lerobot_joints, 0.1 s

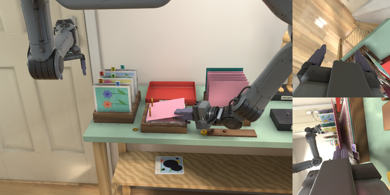R joints -4 51 -76 83 19 43 109, 206 -150 68, 41 90 -18, 0 -20 -98, 5. L joints -2 3 8 103 16 -102 7, 410 333 147, 0 0 -100, 50 -87 0, 94. Torso joints 532. Base. Camera -773 -166 599, 90 13 -43, 12 -99 -4
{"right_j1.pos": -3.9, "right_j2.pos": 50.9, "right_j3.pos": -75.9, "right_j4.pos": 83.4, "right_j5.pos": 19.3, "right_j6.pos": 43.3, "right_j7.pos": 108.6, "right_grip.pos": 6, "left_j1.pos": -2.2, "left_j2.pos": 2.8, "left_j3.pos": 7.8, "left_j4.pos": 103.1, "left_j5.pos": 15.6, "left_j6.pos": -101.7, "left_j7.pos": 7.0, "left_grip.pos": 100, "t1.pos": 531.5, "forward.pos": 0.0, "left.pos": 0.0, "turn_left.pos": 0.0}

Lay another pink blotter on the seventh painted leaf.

{"right_j1.pos": -4.0, "right_j2.pos": 50.9, "right_j3.pos": -75.9, "right_j4.pos": 83.4, "right_j5.pos": 19.3, "right_j6.pos": 43.2, "right_j7.pos": 108.5, "right_grip.pos": 18, "left_j1.pos": -2.2, "left_j2.pos": 2.8, "left_j3.pos": 7.8, "left_j4.pos": 103.1, "left_j5.pos": 15.6, "left_j6.pos": -101.7, "left_j7.pos": 7.0, "left_grip.pos": 100, "t1.pos": 531.5, "forward.pos": 0.0, "left.pos": 0.0, "turn_left.pos": 0.0}
